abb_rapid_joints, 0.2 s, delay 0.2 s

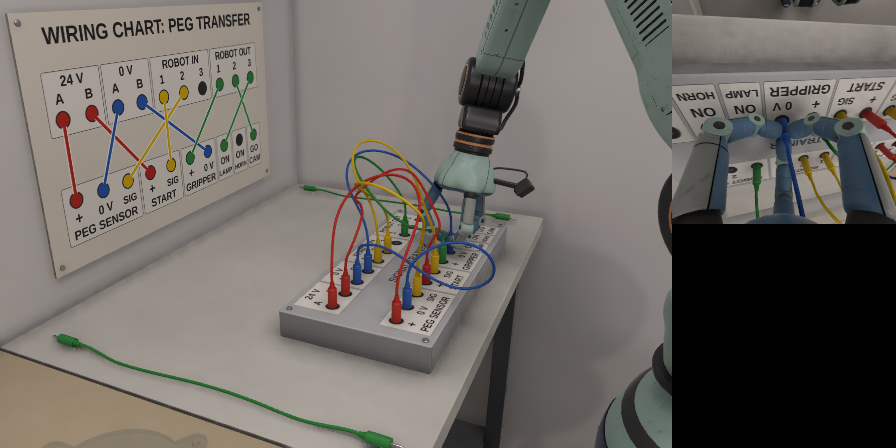R joints 52 23 116 30 43 -130, 287 -299 54, 14 18 -97, 55 80 22, 8, tips 0 -11 130, 10 7 131, -11 6 131. Torso joints 255. Base. Camera 139 612 436, 33 -87 -36, -94 -35 -1
MoveAbsJ [51.5,23.3,115.7,29.5,42.5,-130.0], vmax, fine, tool0;
g_MoveTo 7.6;
Set_thumb [0.0,-11.4,130.3];
Set_index [9.9,6.6,130.6];
Set_middle [-10.7,5.7,130.7];
Set_torso [254.9];
Set_base [0.0,0.0,0.0];

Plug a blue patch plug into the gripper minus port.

MoveAbsJ [51.8,20.9,115.2,28.2,45.4,-128.4], vmax, fine, tool0;
g_MoveTo 12.1;
Set_thumb [0.0,-13.8,129.8];
Set_index [11.5,7.9,130.7];
Set_middle [-11.7,7.0,130.8];
